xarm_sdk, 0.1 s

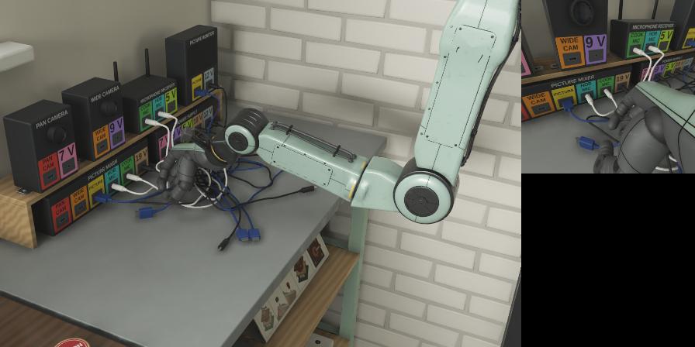R 643 41 43, 38 39 -84, 72 -69 0, 10, tips 22 36 129, 23 77 131, 8 52 90, -14 49 80. Base. Camera -47 1004 707, 39 -80 -46, -90 -45 2
arm.set_servo_cartesian([642.5, 41.0, 43.3, 179.9, -33.0, 46.5])
arm.set_gripper_position(72)
arm.move_thumb(22.4, 35.9, 128.6)
arm.move_index(23.3, 76.9, 130.8)
arm.move_middle(7.9, 52.5, 89.9)
arm.move_ring(-13.7, 48.8, 79.9)
base.move(0.0, 0.0, 0.0)

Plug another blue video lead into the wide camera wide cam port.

arm.set_servo_cartesian([654.3, 53.3, 34.6, 179.9, -33.0, 45.5])
arm.set_gripper_position(73)
arm.move_thumb(21.8, 35.7, 129.1)
arm.move_index(23.1, 77.1, 130.9)
arm.move_middle(8.4, 52.6, 89.3)
arm.move_ring(-13.7, 49.0, 79.6)
